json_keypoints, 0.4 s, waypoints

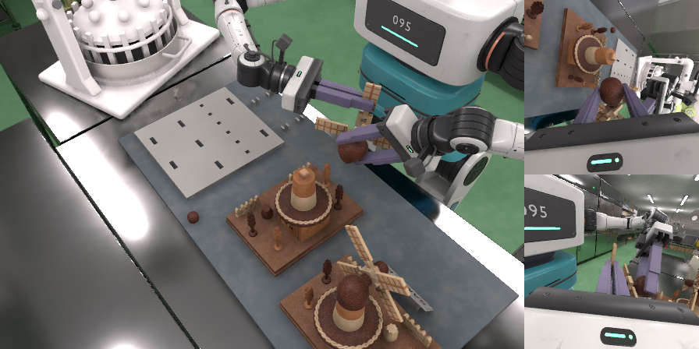R 304 65 312, -50 86 -10, 87 50 0, 5. L 383 104 263, 19 -75 -63, 32 -56 76, 51. Base. Camera 910 545 997, -36 -53 -77, -78 62 -6
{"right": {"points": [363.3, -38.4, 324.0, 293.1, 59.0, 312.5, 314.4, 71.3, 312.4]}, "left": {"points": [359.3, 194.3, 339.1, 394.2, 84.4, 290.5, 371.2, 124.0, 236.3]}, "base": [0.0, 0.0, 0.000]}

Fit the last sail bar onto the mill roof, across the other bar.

{"right": {"points": [368.6, -31.1, 325.3, 300.9, 67.9, 315.0, 318.3, 77.7, 315.0]}, "left": {"points": [358.6, 194.6, 339.9, 391.8, 87.2, 287.9, 371.9, 121.3, 240.9]}, "base": [-0.1, 0.0, 0.000]}
